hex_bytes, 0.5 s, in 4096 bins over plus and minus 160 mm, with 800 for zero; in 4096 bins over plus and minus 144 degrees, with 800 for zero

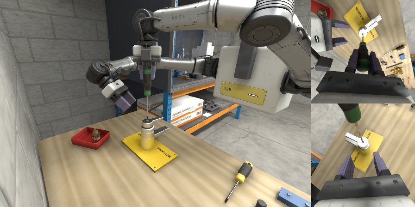R -107 218 559, 69 71 -14, -20 0 -98, 52. L -28 99 547, 0 100 -2, 100 0 -8, 28. Base. Camera 426, 1 36 93, 100 -2 0

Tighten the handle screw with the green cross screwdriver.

8008008008008008007157ED81485E8057F9913FFC800800800
